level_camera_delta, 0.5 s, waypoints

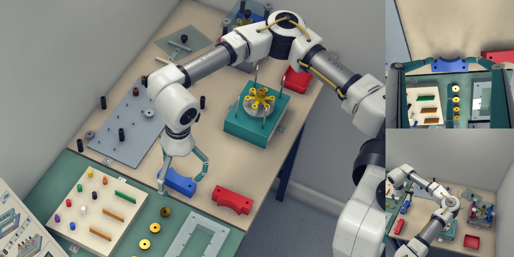R 10 1401 905, 0 100 0, 48 0 -88, 93, tips 0 -53 199, 46 27 199, -46 27 200. Base. Camera 1439, 3 80 60, 100 -4 0

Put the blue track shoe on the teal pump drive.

R500515500500500500501t500500500i500500500m500500500 B500500500
